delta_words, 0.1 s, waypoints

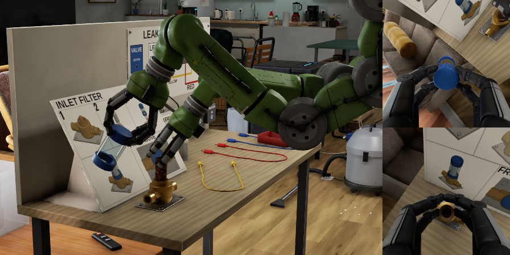R -86 391 1447, -60 80 2, 3 0 100, 0, tips 18 -9 142, 18 3 140, -18 20 146, -18 -20 146. L -150 286 1262, -52 85 10, 85 51 12, 31, tips 18 24 146, 18 -23 146, -18 -23 146, -18 23 145. Base. Camera 511, 0 21 98, 100 0 0

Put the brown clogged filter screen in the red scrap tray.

R up 6 tipaway 0 open 19t500491505i500515507m500498501r500501501 L right 0 tipright 1 close 15t499487496i503519493m502518494r502481494 B500500500
